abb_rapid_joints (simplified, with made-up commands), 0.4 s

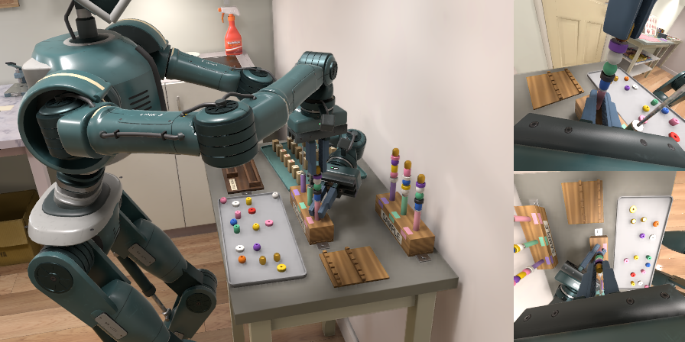R joints 96 26 -91 90 -85 92 -48, 484 -88 972, 0 0 -100, -92 -38 0, 13. L joints 71 7 -96 43 -23 74 -105, 484 -88 865, -44 -83 -34, -88 47 0, 11. Torso joints 364. Base. Camera 423 -1051 1478, -6 88 -47, 100 4 -6
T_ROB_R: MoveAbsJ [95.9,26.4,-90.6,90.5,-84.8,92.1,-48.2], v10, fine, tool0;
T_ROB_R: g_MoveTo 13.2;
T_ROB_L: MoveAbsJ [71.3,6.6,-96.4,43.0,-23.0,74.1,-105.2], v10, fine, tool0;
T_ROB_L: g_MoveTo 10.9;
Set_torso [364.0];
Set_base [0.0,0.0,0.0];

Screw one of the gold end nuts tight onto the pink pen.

T_ROB_R: MoveAbsJ [97.7,26.3,-92.9,90.3,-83.1,90.6,4.1], v30, fine, tool0;
T_ROB_R: g_MoveTo 7.1;
T_ROB_L: MoveAbsJ [71.6,6.7,-96.5,43.3,-23.0,74.0,-104.7], v10, fine, tool0;
T_ROB_L: g_MoveTo 0.4;
Set_torso [362.5];
Set_base [-0.1,-0.1,0.0];
